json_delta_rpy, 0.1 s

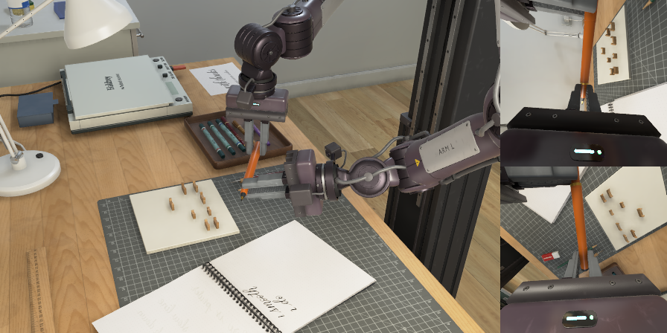R 243 -105 883, 0 -2 -100, 87 -49 1, 15. L 295 10 873, 85 -48 -22, -20 9 -98, 10. Base. Camera 562 778 1432, -28 -80 -53, -95 33 0

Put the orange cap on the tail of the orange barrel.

{"right": {"position": {"x": -2.2, "y": -2.6, "z": -1.8}, "rotation": {"roll": -0.4, "pitch": 0.4, "yaw": 0.0}, "grip": 0.00}, "left": {"position": {"x": 3.8, "y": 5.7, "z": 0.3}, "rotation": {"roll": 0.7, "pitch": -0.2, "yaw": 0.5}, "grip": 0.00}}
